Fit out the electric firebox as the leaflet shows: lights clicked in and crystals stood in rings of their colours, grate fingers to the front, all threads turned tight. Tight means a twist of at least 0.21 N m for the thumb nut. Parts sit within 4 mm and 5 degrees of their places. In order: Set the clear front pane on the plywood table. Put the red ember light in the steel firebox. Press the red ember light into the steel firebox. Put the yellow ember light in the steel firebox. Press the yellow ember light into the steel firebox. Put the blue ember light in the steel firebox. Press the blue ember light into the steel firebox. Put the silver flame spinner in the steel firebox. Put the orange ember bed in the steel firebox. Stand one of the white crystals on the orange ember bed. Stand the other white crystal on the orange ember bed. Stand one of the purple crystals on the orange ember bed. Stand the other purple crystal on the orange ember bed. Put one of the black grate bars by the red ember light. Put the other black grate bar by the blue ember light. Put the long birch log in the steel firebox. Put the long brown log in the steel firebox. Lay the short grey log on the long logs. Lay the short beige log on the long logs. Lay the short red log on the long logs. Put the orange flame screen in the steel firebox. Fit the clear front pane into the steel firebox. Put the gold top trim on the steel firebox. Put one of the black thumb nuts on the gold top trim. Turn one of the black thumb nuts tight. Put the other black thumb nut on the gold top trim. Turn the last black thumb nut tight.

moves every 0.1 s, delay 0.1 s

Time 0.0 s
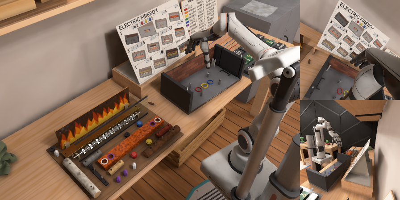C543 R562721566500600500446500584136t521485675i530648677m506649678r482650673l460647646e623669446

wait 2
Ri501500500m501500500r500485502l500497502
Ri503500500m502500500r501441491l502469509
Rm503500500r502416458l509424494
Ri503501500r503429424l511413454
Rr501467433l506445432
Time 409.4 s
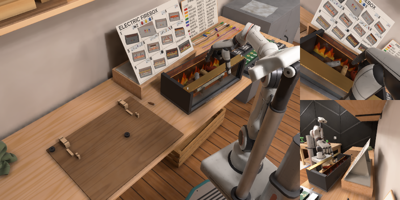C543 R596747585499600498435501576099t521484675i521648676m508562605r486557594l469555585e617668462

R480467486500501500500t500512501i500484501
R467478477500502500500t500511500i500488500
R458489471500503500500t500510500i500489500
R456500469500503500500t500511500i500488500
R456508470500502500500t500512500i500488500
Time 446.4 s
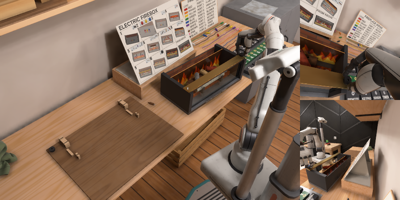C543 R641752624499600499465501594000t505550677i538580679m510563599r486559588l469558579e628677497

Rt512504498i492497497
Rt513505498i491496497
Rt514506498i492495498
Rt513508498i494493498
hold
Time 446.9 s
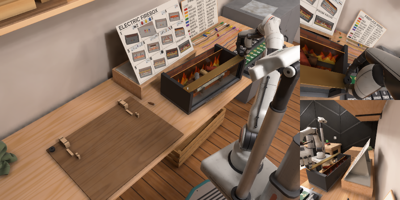C543 R641752624499600499465501594010t515543677i526586678m510563599r486559588l469558579e628677497

Rt505500500i497501500
Rt503497500i499504500
Rt501496500i499505500
Rt494498500i505503500
R500500499t486502500i513499500
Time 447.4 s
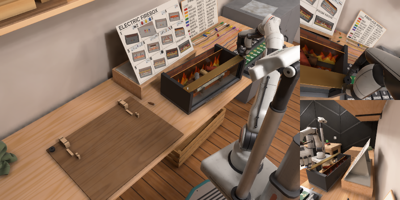C543 R641752624499600499465501594016t523540677i522590679m510563599r486559588l469558579e628677497

Rt481507500i518493500
Rt484510499i515491499
Rt493510499i506491499
Rt502510499i498491498
Rt507509499i494490498
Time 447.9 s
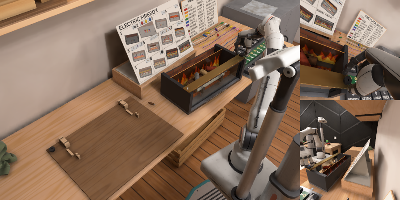C543 R641752624499600499465501594003t502548676i542583678m510563599r486559588l469558579e628677497

Rt509506500i495493499
Ri496495499
Rt509504499i495496498
Rt511504499i494496498
Rt513504499i493497498
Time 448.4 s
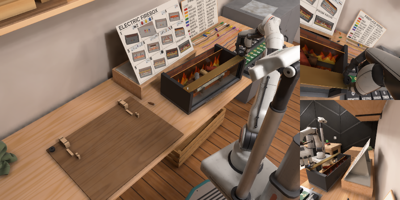C543 R641752624499600499465501594001t505550677i537581679m510563599r486559588l469558579e628677497

Rt514505499i492496498
Rt515506498i492495497
Rt514508497i492493497
Rt512510497
Rt506501500i497500500
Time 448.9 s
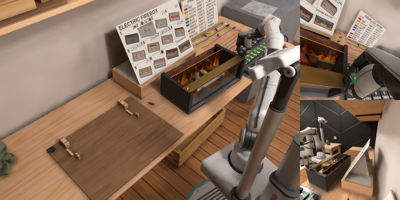C543 R641752624499600499465501594012t517542677i525588679m510563599r486559588l469558579e628677497

Rt503498500i499503500
Rt502497500i499504500
Rt497497499i502503499
Rt489500499i510500500
Rt482505500i516495500
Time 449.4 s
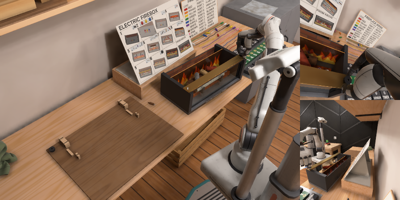C543 R641752624499600499465501594017t523539677i522591678m510563599r486559588l469558579e628677497

Rt482510500i517491500
Rt490510500i510491500
Rt499510499i501491499
Rt506510499i495491498
Rt508509499i494491498
